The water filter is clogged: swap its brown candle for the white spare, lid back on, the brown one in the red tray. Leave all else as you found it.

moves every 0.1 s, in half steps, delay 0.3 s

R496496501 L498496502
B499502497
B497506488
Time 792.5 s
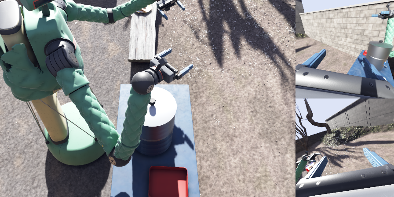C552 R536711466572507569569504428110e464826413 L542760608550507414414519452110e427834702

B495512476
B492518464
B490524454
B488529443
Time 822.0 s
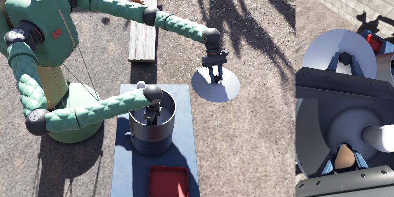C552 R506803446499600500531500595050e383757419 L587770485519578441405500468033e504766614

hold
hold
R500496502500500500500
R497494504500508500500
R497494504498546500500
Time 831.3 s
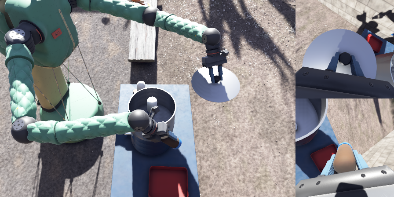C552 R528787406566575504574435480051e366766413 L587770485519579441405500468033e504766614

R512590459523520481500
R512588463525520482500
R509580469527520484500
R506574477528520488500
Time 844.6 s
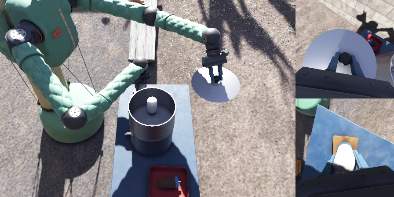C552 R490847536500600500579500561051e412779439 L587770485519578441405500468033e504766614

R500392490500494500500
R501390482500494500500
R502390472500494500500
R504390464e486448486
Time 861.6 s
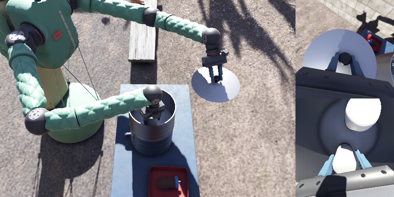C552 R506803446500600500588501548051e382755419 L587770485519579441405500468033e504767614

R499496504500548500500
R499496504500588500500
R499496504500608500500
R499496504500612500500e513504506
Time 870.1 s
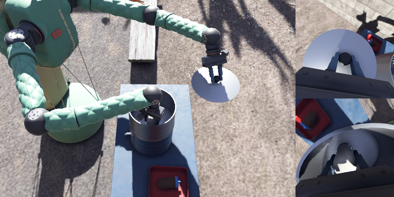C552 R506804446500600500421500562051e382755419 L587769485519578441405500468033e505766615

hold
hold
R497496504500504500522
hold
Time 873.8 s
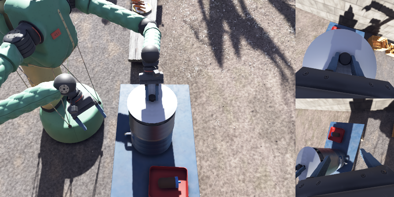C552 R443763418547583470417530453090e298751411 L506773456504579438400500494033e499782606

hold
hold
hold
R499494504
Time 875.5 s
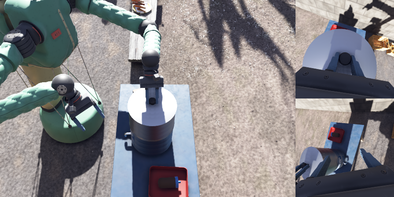C552 R442763418547583470417530453090e298752411 L506780457504579438400500494033e499785607

hold
hold
L500498502500500500523
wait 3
L497492504500500500513
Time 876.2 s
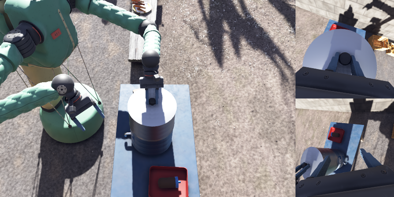C552 R442763418547583470417530453090e298752411 L506780457504579438400500494034e499785607

L496478512
L497462522498500500514
L497440532
L498422542500500500507
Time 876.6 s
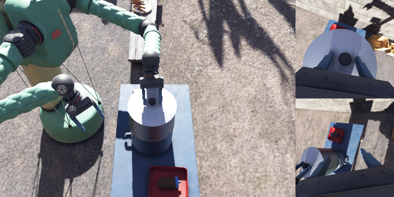C552 R442763418547583470417530453090e298752411 L506780457504579439400500494069e499785608

L497414546
L497414546
L498418542e506466501
L496428538
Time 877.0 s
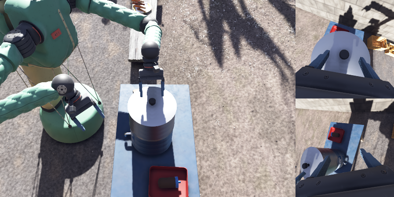C552 R442763418547583470417530453090e298751411 L506766464504578438400500494090e502778612

L497444530
L499460522
L498480512
L497490506
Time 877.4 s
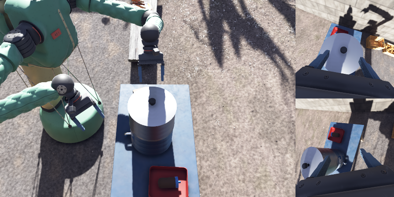C552 R442763418547583470417530453090e298752411 L505750472504578438400500494090e504771615

hold
hold
hold
hold
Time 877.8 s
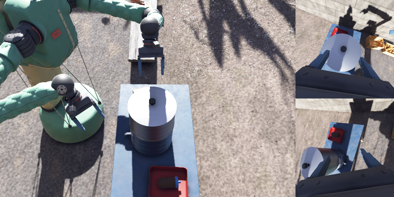C552 R442763418547583470417530453090e298752411 L505747474504579438400500494090e505769616

hold
hold
hold
hold
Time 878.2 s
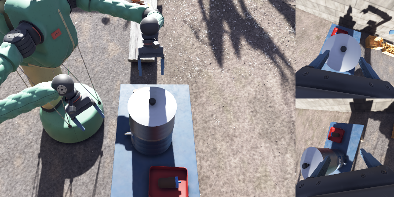C552 R442763418547583470417530453090e298752411 L505747474504579438400500494090e505769616

hold
hold
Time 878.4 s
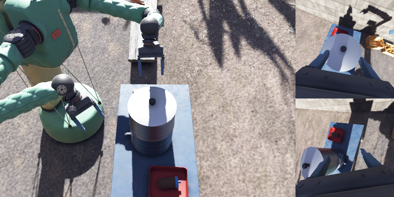C552 R442763418547583470417530453090e298752411 L505747474504579438400500494090e505769616

hold
hold
hold
hold
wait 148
done
